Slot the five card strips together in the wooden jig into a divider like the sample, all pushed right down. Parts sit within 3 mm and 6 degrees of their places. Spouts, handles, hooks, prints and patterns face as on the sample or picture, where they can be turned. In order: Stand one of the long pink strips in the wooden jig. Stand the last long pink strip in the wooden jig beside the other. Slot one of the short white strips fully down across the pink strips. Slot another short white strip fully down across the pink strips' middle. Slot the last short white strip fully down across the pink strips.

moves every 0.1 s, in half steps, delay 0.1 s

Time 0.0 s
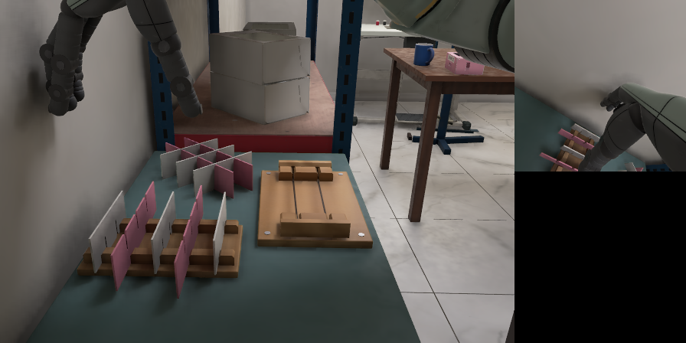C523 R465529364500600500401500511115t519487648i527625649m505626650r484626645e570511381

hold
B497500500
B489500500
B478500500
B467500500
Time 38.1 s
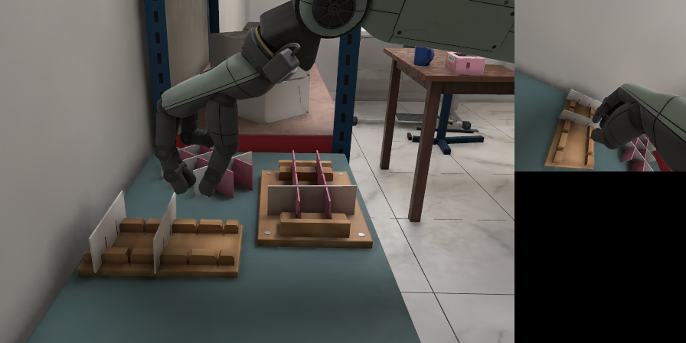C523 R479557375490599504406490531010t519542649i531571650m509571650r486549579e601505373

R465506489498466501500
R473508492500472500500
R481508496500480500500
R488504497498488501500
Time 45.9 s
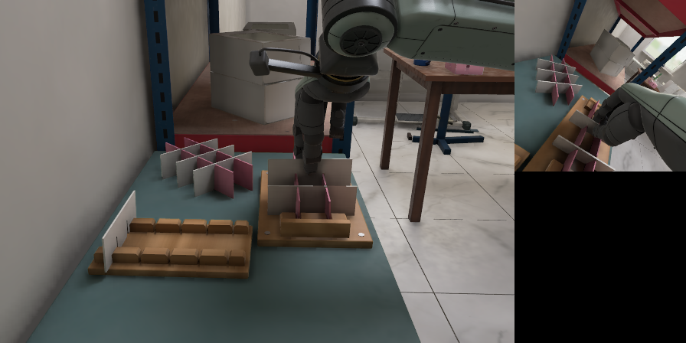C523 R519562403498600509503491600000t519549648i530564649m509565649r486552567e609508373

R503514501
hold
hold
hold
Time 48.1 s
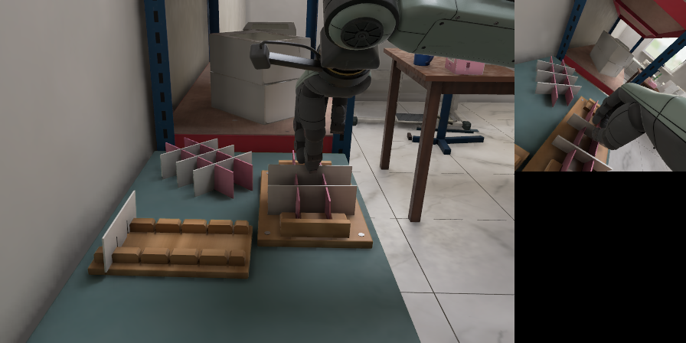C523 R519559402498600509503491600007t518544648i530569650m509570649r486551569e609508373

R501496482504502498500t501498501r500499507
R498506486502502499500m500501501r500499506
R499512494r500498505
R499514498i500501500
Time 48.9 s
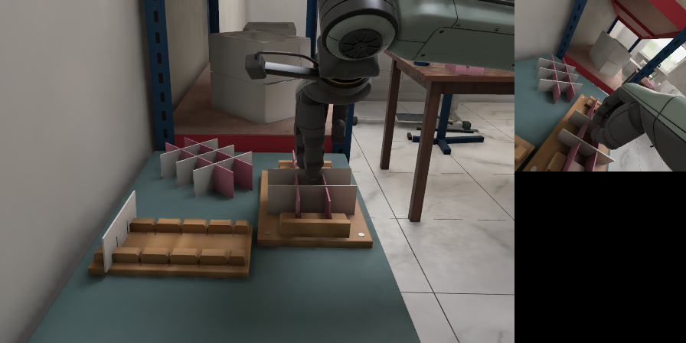C523 R519561399500599511505489599010t519541649i530570649m508570650r487548579e607507372

R500516500
Rm499501500
R500512500
hold
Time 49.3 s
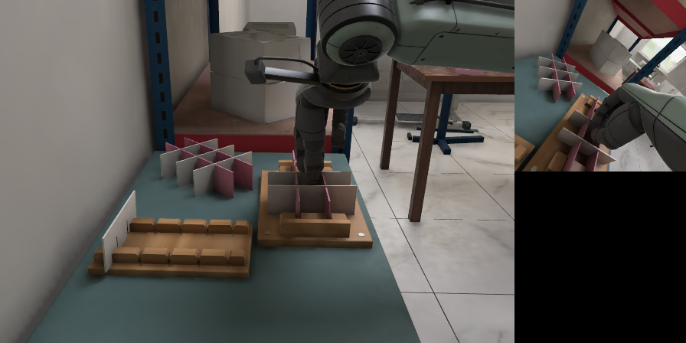C523 R519562399500599511505489599009t519541649i531569650m508571650r487548579e607507372

Ri501502501
R500510500i501503501m501500500
R500504500
R497494499499498498500
R489480496499492498500i500503501
R479468492500484500500i499500500
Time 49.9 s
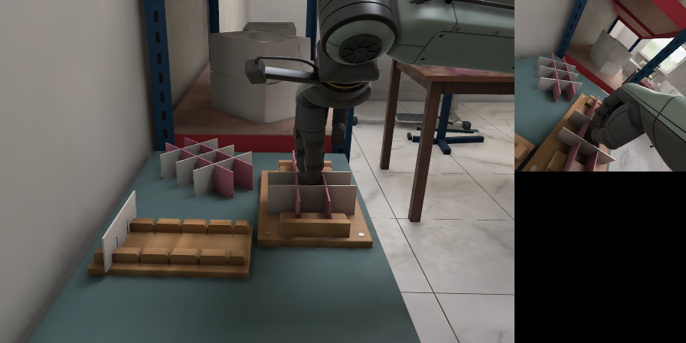C523 R518561399500599511504489599011t519541649i531572650m508571650r487548579e607507372

R468474486500476500500i499499500
R456488480500468500500
R449496479501464502500
R449500479501462502500
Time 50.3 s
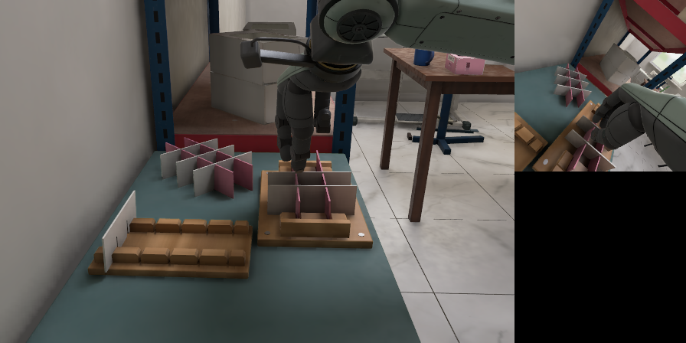C523 R512556396499599511486489598010t519541649i530571651m508571650r487548579e606507371

R448500477501462502500
R448500477499462503500
R448500477499462503500
R449500479501462502500
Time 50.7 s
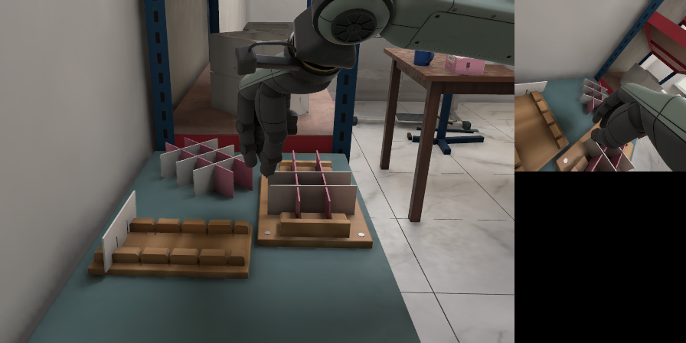C523 R500556391495599511459488590010t519541649i530571651m508571650r487548579e604506371

R447500480501460502500
R447502480499460503500
R449500479499462503500
R448500477501462502500
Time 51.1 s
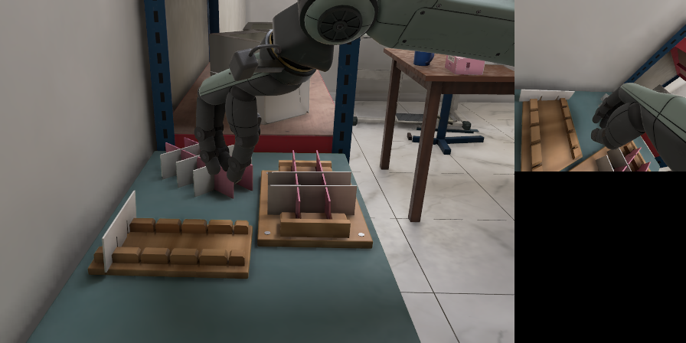C523 R488557387492599509434488574010t519541649i530571651m508571650r487548579e601505371

R448500477501462502500
R447500480499462503500
R447500480499462503500
R449500479499462503500
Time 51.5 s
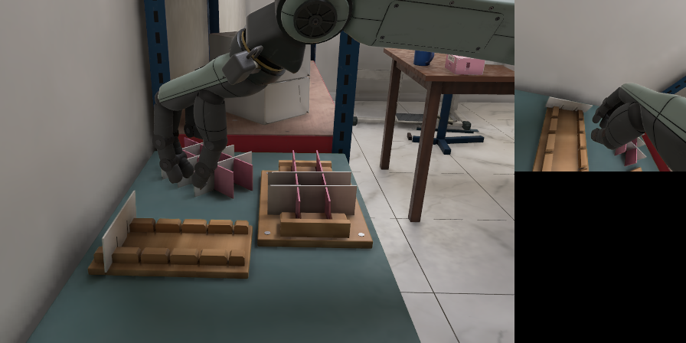C523 R476556382489599507416487552010t519541649i530571651m508571650r487548579e596503372

R447500480499462503500
R450502481501462502500
R452504482500466500500
R458506484498470501500
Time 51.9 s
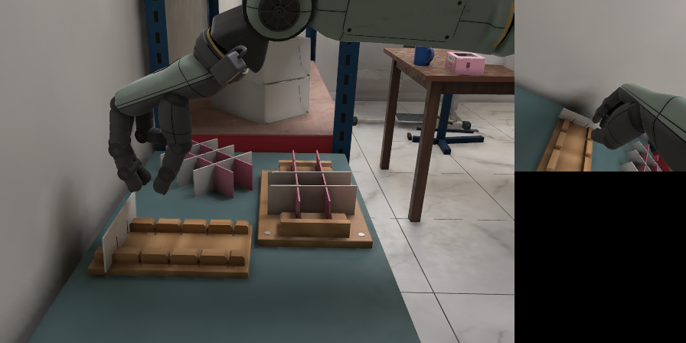C523 R464557377487599504404486525010t519541649i530571651m508571650r487548579e588500374

R468508486499476503500
R479508492499484503500
R489504496498490501500
R495500498
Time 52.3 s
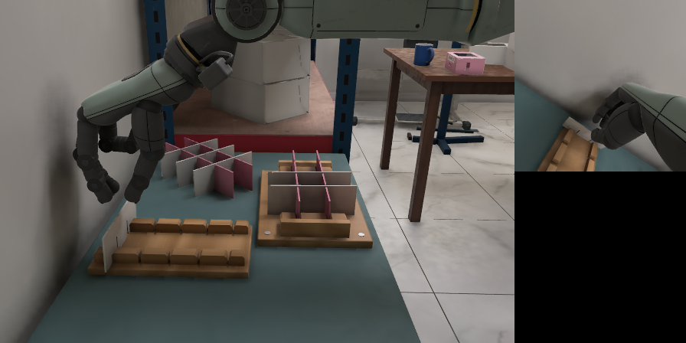C523 R457558374486599502401486508010t519542649i530571651m508571650r487548579e581496375

hold
R500502500
hold
hold
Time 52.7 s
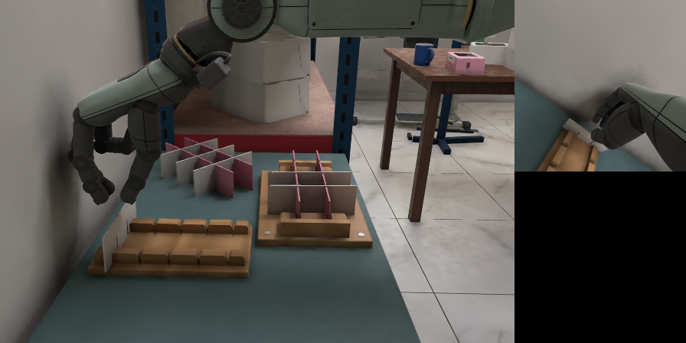C523 R456558374486599501401486506010t519542649i530571651m508571650r487548579e580495376

R503506501
R504514500
R504522500500498500500
R502526499
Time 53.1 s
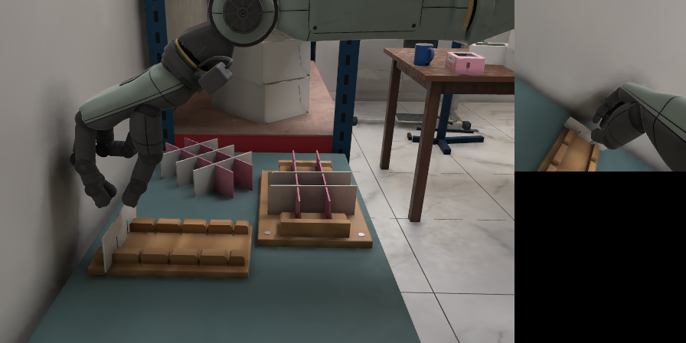C523 R457560374486599501401486506010t519542649i530571651m508571650r487548579e580495376

R500526500
R500524500
R500516500
R500510500
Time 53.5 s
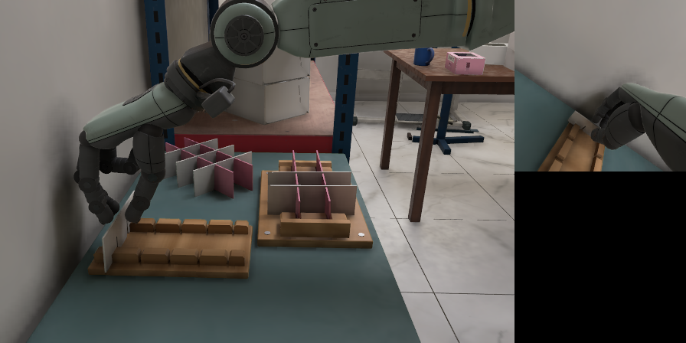C523 R457566374486599501401486505010t519542649i530571651m508571650r487548579e579495376

hold
hold
hold
Rt500504499i500495499m500497500
Rt500506499i500493499m500495500
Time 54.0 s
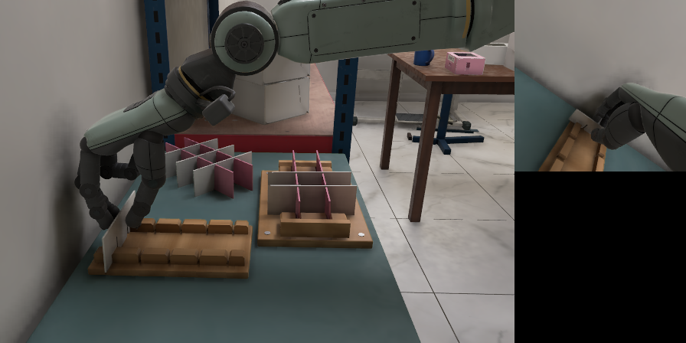C523 R457567374486599501401486505010t519542649i530571651m508571650r487548579e579494376

Rt500505500
Rt500503500i500495500m500495500
Rt500503500i500501500m500495500
Rt500503499i500499499m499499499
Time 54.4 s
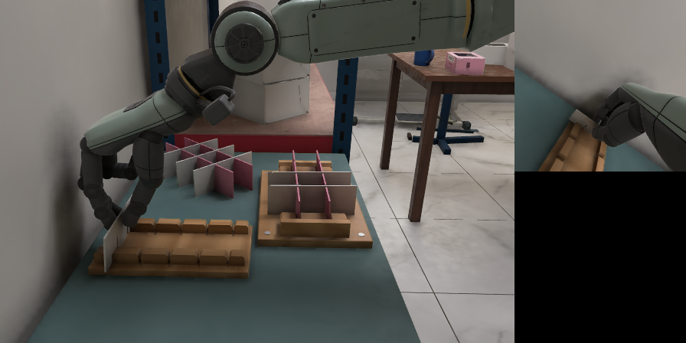C523 R457567374486599501401486505000t520546649i531565650m509565650r487548579e579494376

Rt501510497i499496498m499497498r500501497
Rt502517494i498492497m499494496r500500496
R500496500t502517493i498491497m499492496
R500486500i498491497m499491496r500500497
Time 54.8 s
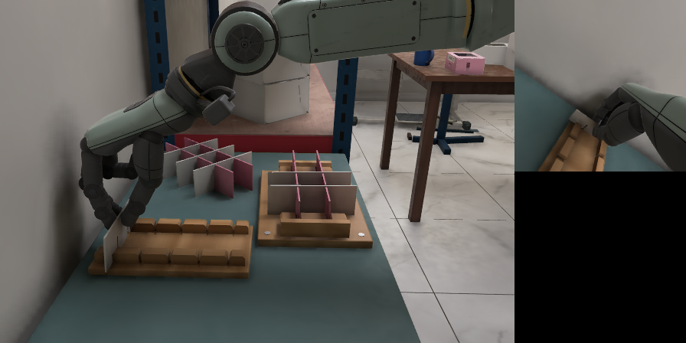C523 R457567374486599501401486505000t520548648i531565650m508565650r486549577e579494376

R503468501500502500500t502516494r500500497
R509446505500506500500m500492496r500500497
R521440513500514500500r500501497
R533446520500524500500r500501497
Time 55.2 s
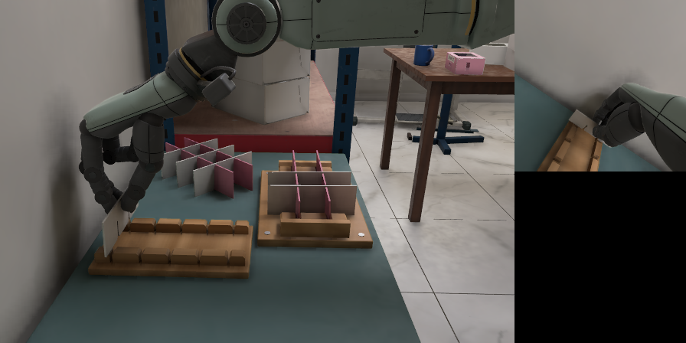C523 R458560374486599501401486507000t519548648i530564650m508564649r487548573e581496376

R543464527499530498500
R547482532499534498500r500501497
R548494534499536498500
R548500534500536500500
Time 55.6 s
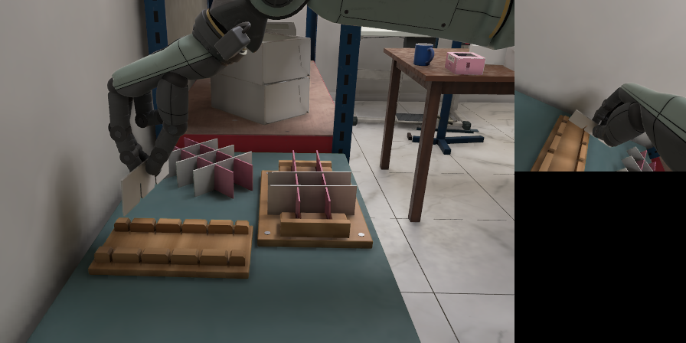C523 R466551380486599503405486528000t519548648i530564650m508564649r486550570e590501375

R550502533500536500500r500502498
R551502532501536497500
R550500533501538497500
R547500532499538498500
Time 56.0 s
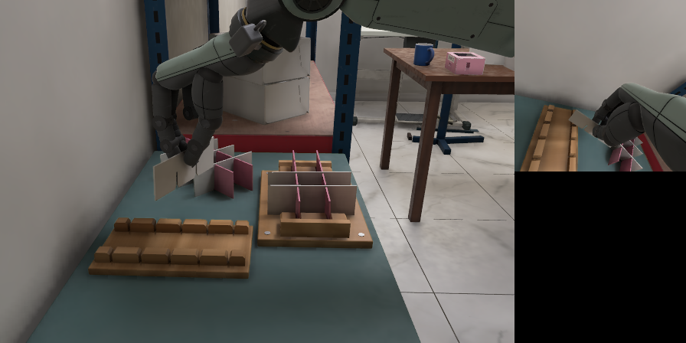C523 R478551387488599506416486553000t519548648i530564650m508564649r486552567e598504374

R548502534499536498500
R550502533501536497500
R550502533502536499500
R550502533500536500500
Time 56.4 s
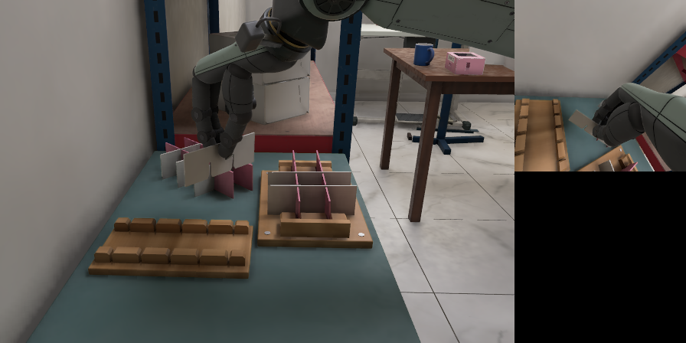C523 R488551394490599508434487574000t519548648i530564650m508564649r486552567e603506374

R548500534499536498500
R548500534501536497500
R550502533501536497500
R550502533499536498500
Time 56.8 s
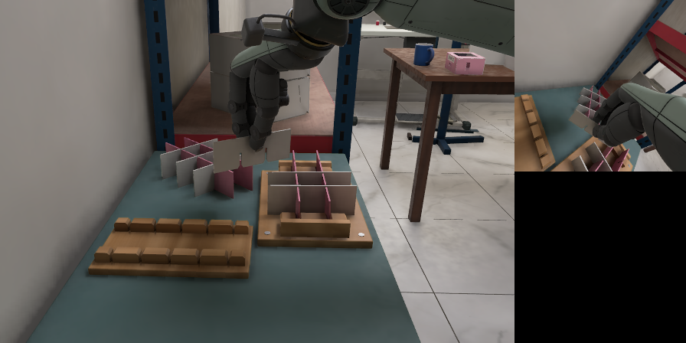C523 R499551401493599511456487589000t519548648i530564650m508564649r486552567e606507374

R548500534499536498500
R548502534499536498500
R547502532499536498500
R542504530501532497500
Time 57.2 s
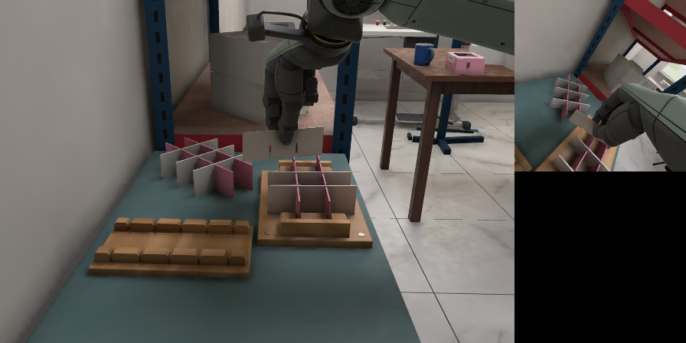C523 R511551409496599511482488598000t519548648i530564650m508564649r486552567e608507375

R534506522501526497500
R525506517499518498500
R516504512500512500500
hold
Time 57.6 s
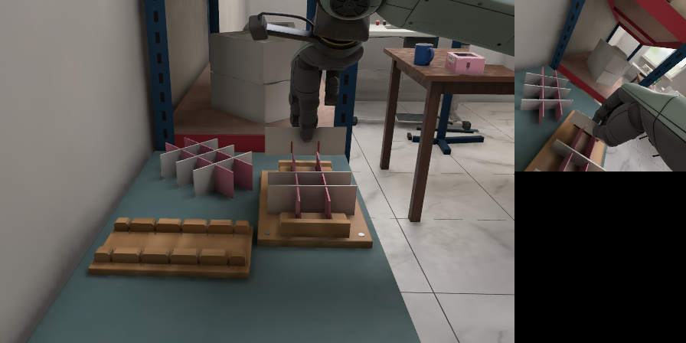C523 R518552414499599511502489599000t519548648i530564650m508564649r486552567e609508375

R503502501501502497500
hold
R500500500500500500500
hold
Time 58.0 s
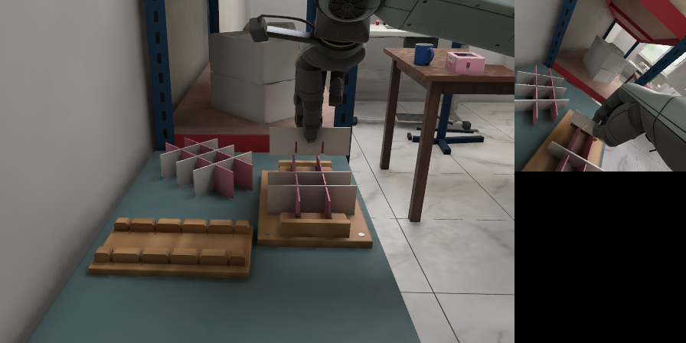C523 R520553414500599512505488599000t519548648i530564650m508564649r486552567e608507376

hold
R499504503496502502500
R499508503494502501500
R499510503
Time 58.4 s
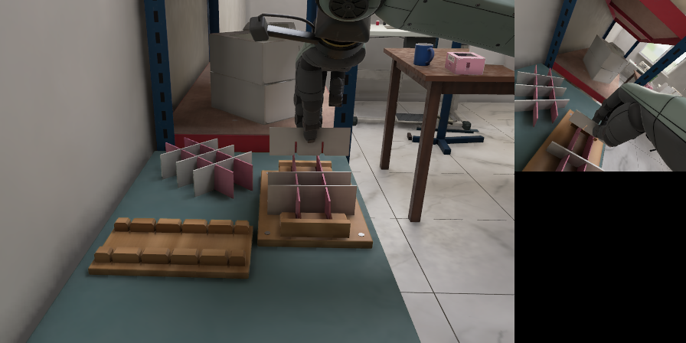C523 R520553415499599510505490599000t519548648i530564650m508564649r486552567e608508376

R500514500498500501500
R500516500
R500518500
R500520500
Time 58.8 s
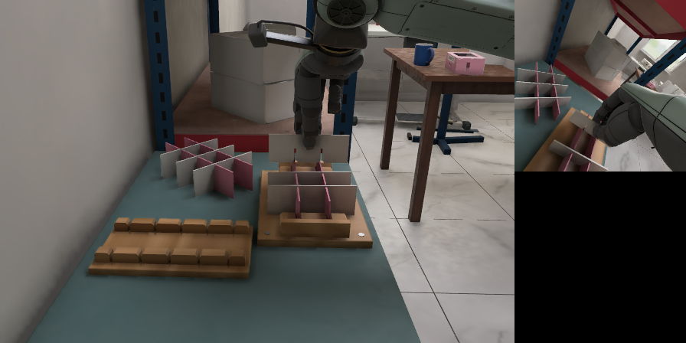C523 R519556415499600508506492600000t519548648i530564650m508564649r486552567e608508376

R500522500
R502524499
R502522499
R502520499
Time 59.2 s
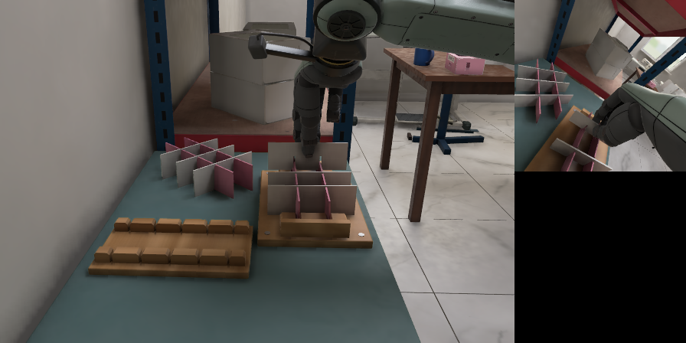C523 R519560415499600509506492599000t519548648i530564650m508564649r486552567e609508376

R502518499
R502516499
R502512499
R500510500
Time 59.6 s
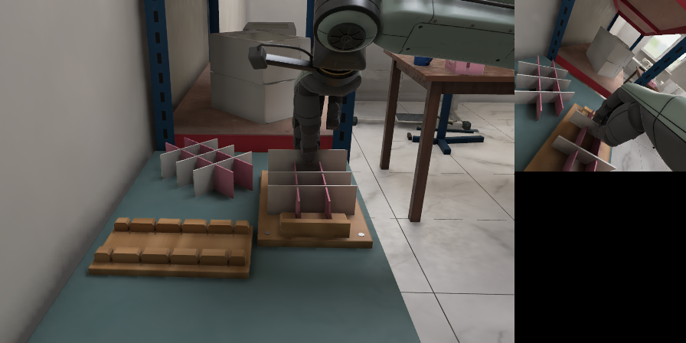C523 R519562415498600509506492599000t519548648i530564650m508564649r486552567e609508376

hold
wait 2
Rt501508497i499496498m500497498
Rt499500500i500499500m500499500
Rt500499500i500501500m500501500
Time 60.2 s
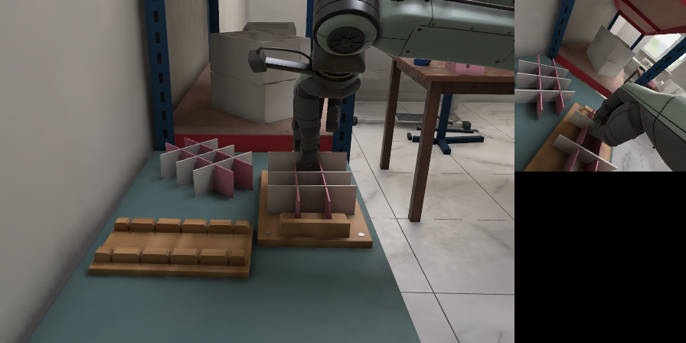C523 R519563415499600508506492599000t519548648i530564650m508565649r486552567e608508376

hold
Rt500499500i500501500m500501500
Ri500501500m500501500
Rt500496500i500504500m500504500
Rm500505500
hold
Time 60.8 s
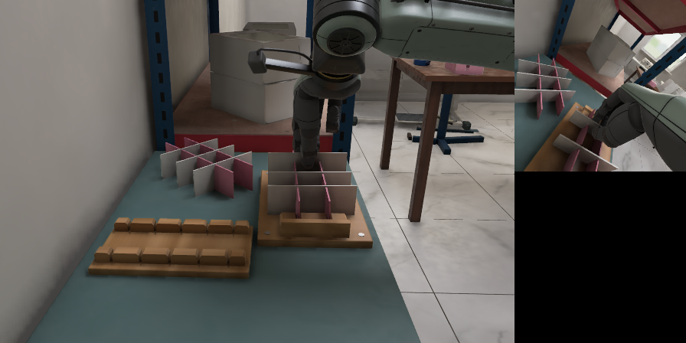C523 R519563415499600508506492599002t519545648i530567650m508566649r486552567e609508376

Rt501500500i500501500m500501500
Rt500501500
Rm500499500
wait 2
R502488499
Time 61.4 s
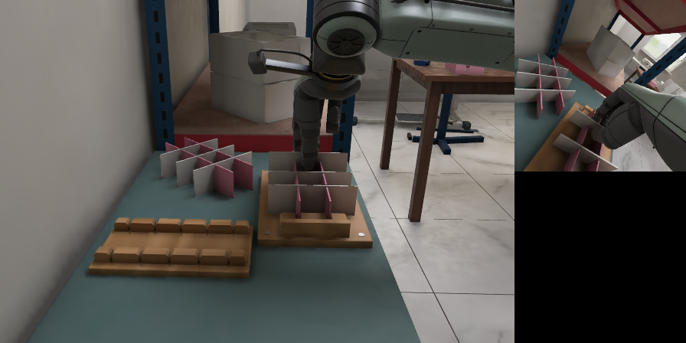C523 R519564415499600508506492599007t519544648i530569650m508570649r486552567e609508376

R502476499
R501470497t500499500i500501500r500498504
R499472494502500499500m500501500r500497507
R498484486503500497500t500498500r500497509
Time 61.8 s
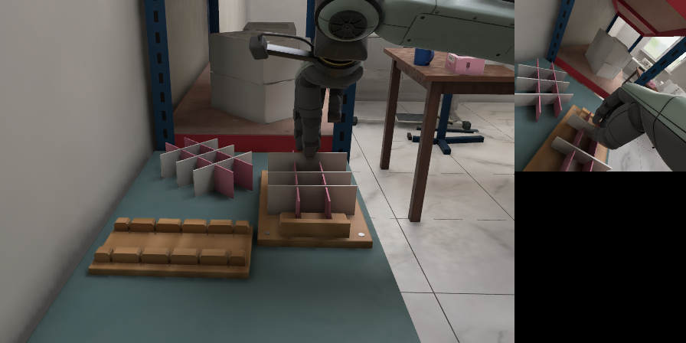C523 R519558414499600509506492599007t519543648i530570650m508570649r486551569e609508376

R498496481503498497500r500498508
R498506486m500501500
R499512494m500500501r500500503
R500516500
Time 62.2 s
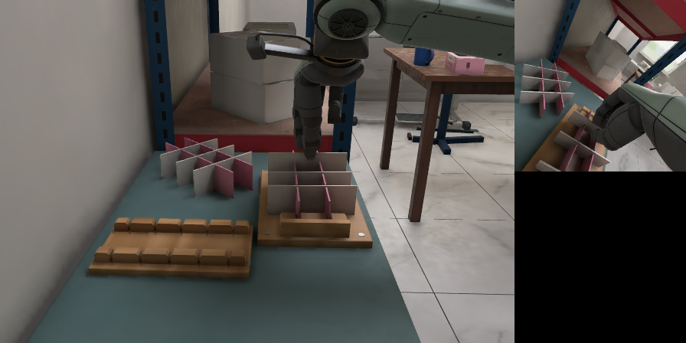C523 R519558411500599510504490599009t519542648i530570650m508571649r487548578e608507375

R500518500
R502520499r500500501
R500520500m500502500
R500518500m500501500
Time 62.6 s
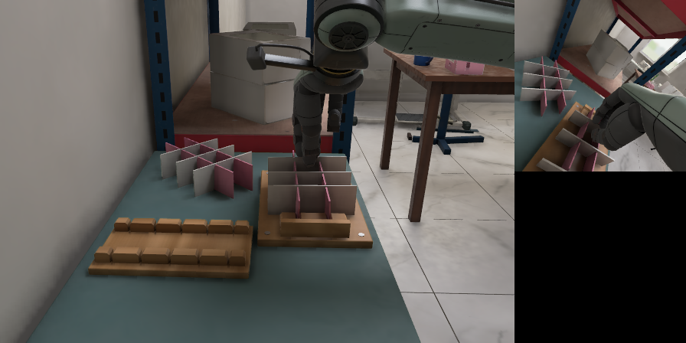C523 R519561411500599511505489599009t519542648i530570649m508570650r487548579e608507375

R500514500i501502501
hold
R500510500499500498500
Ri501503501
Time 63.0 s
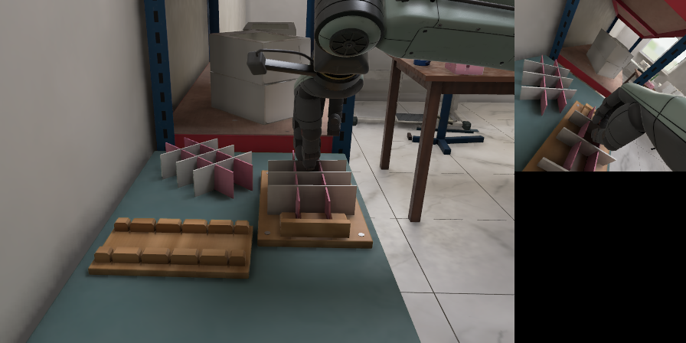C523 R519562411500599511505489599009t519542648i530569649m508570649r487548580e608507375

hold
Rt500497501i501506502m500503501
R500502500t500494501i501511502m499508501
R500488500499498498500t500491500i501516501m499513500
R500462500499488498500t500489500i500514500m499516500
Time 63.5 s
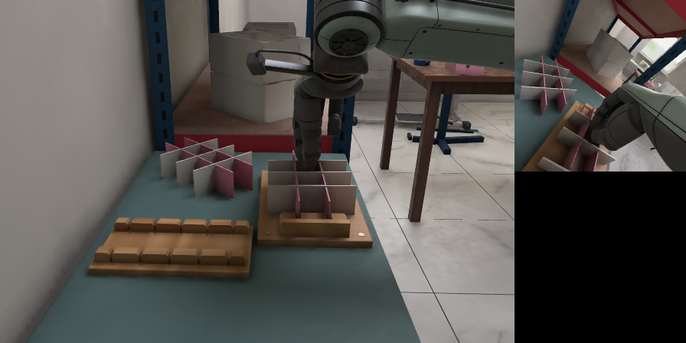C523 R519562411500599511505489599014t519539649i531573651m508572650r487548580e608507375

R500438500498478501500i499506499m500509500
R503436501500472500500i499500499m501502500
R503444501500472500500m501498500
R500466500500480500500
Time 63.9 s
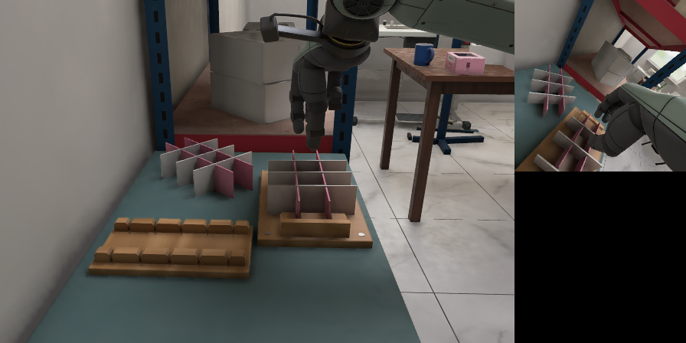C523 R519549411499599510488489599037t519529649i531585650m508586650r487548580e614509375

R498484501500490500500m500499500
Rm500499500
hold
hold
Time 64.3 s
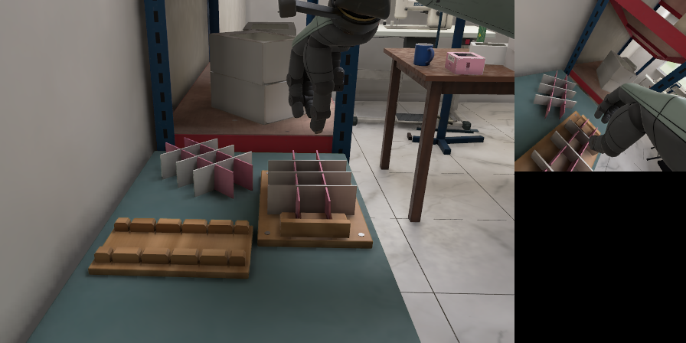C523 R519546411498599510481490598036t519529649i530584650m508584650r487548580e615509375

hold
hold
hold
hold
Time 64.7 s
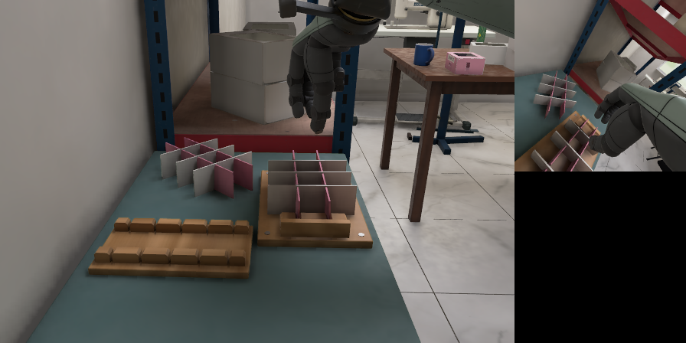C523 R519546411498599510481490598036t519529649i530584650m508584650r487548580e615509375

hold
hold
hold
hold
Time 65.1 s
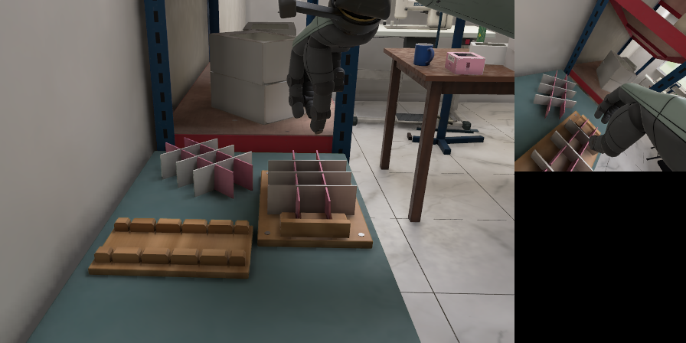C523 R519546411498599510481490598036t519529649i530584650m508584650r487548580e615509375

hold
hold
hold
hold
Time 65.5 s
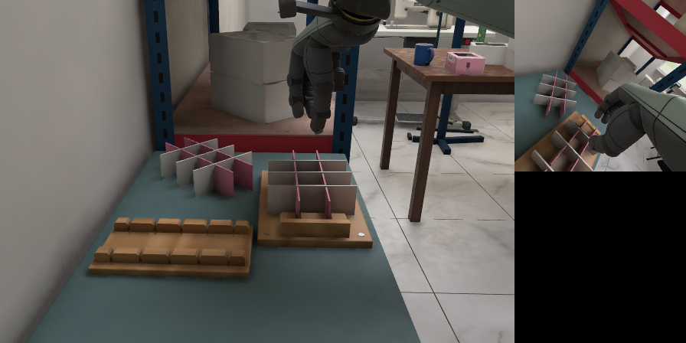C523 R519546411498599510481490598036t519529649i530584650m508584650r487548580e615509375

done
